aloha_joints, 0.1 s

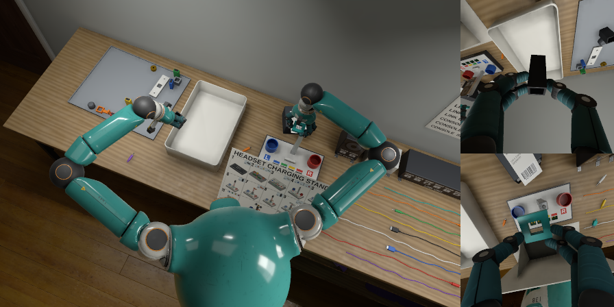R joints 109 88 -76 108 -71 97 -4, 432 -319 291, -2 -3 -100, -66 -75 4, 36, tips 0 -29 146, 12 28 147, -12 20 146. L joints 111 76 -76 108 -75 64 99, 520 139 312, 32 -38 -87, 76 65 0, 23, tips 0 20 145, 12 -20 146, -12 -20 146. Torso joints 456. Base. Camera -176 96 1492, 40 -11 -91, -14 -99 6
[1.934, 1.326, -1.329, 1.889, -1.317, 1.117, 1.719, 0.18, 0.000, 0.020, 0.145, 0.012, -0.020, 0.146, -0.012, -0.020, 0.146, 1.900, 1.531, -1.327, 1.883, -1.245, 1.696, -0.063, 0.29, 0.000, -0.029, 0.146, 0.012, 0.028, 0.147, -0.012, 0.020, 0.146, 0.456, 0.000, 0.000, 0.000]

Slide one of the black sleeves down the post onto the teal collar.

[1.936, 1.325, -1.328, 1.891, -1.318, 1.118, 1.722, 0.07, 0.000, 0.009, 0.141, 0.012, -0.011, 0.143, -0.012, -0.011, 0.143, 1.881, 1.554, -1.332, 1.898, -1.272, 1.677, -0.080, 0.17, 0.000, -0.024, 0.145, 0.012, 0.021, 0.145, -0.012, 0.019, 0.146, 0.456, 0.000, 0.000, 0.000]
